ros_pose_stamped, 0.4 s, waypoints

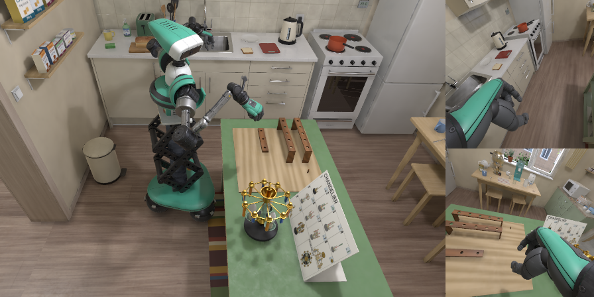R 338 -442 371, 17 23 -96, 79 -61 -1, 15, tips 15 26 124, 15 69 125, 6 43 74, -10 40 66, -21 39 60. L 327 404 380, 13 -22 -97, -87 -50 0, 16, tips 15 -25 124, 15 -69 126, 6 -43 74, -10 -40 66, -22 -39 59. Base. Camera -218 -1558 1278, 24 69 -68, 95 -29 4
right_pose: {position: {x: 0.3380, y: -0.4421, z: 0.3711}, orientation: {x: -0.889, y: -0.434, z: -0.126, w: 0.066}}
right_gripper: {position: 0.0151}
right_thumb: {thumb_x: 0.0150, thumb_y: 0.0257, thumb_z: 0.1243}
right_index: {index_x: 0.0148, index_y: 0.0685, index_z: 0.1254}
right_middle: {middle_x: 0.0059, middle_y: 0.0431, middle_z: 0.0744}
right_ring: {ring_x: -0.0098, ring_y: 0.0405, ring_z: 0.0664}
right_little: {little_x: -0.0211, little_y: 0.0388, little_z: 0.0599}
left_pose: {position: {x: 0.3269, y: 0.4044, z: 0.3797}, orientation: {x: 0.859, y: -0.495, z: 0.114, w: 0.065}}
left_gripper: {position: 0.0159}
left_thumb: {thumb_x: 0.0155, thumb_y: -0.0251, thumb_z: 0.1242}
left_index: {index_x: 0.0154, index_y: -0.0690, index_z: 0.1257}
left_middle: {middle_x: 0.0058, middle_y: -0.0431, middle_z: 0.0744}
left_ring: {ring_x: -0.0100, ring_y: -0.0401, ring_z: 0.0661}
left_little: {little_x: -0.0216, little_y: -0.0394, little_z: 0.0593}
base: {forward: 0.0000, left: 0.0000, turn_left: 0.000}

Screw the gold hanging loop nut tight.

right_pose: {position: {x: 0.3308, y: -0.4042, z: 0.3780}, orientation: {x: -0.860, y: -0.493, z: -0.109, w: 0.071}}
right_gripper: {position: 0.0155}
right_thumb: {thumb_x: 0.0151, thumb_y: 0.0262, thumb_z: 0.1243}
right_index: {index_x: 0.0146, index_y: 0.0682, index_z: 0.1253}
right_middle: {middle_x: 0.0057, middle_y: 0.0433, middle_z: 0.0747}
right_little: {little_x: -0.0209, little_y: 0.0387, little_z: 0.0600}
left_pose: {position: {x: 0.3271, y: 0.4046, z: 0.3797}, orientation: {x: 0.859, y: -0.495, z: 0.114, w: 0.066}}
left_gripper: {position: 0.0162}
left_thumb: {thumb_x: 0.0152, thumb_y: -0.0245, thumb_z: 0.1242}
left_index: {index_x: 0.0147, index_y: -0.0689, index_z: 0.1252}
left_middle: {middle_x: 0.0057, middle_y: -0.0432, middle_z: 0.0746}
left_ring: {ring_x: -0.0101, ring_y: -0.0400, ring_z: 0.0661}
left_little: {little_x: -0.0215, little_y: -0.0395, little_z: 0.0594}
